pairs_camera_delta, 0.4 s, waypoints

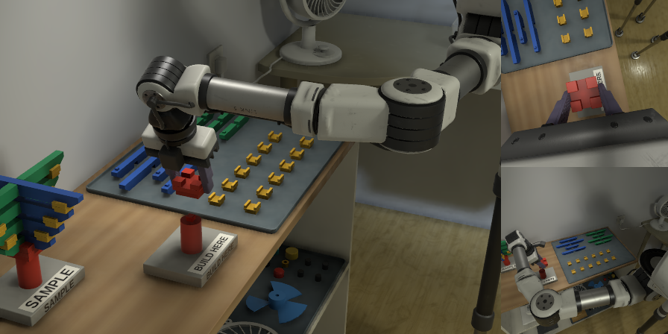R -99 24 1404, 14 66 74, 92 19 -34, 49. Base. Camera 814, 1 -89 -46

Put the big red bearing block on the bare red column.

position x=-18 y=+39 z=-38 rotation rx=-0.2 ry=-0.2 rz=-0.1 grip=-10 | base forward=+0 left=+0 turn_left=+0.0
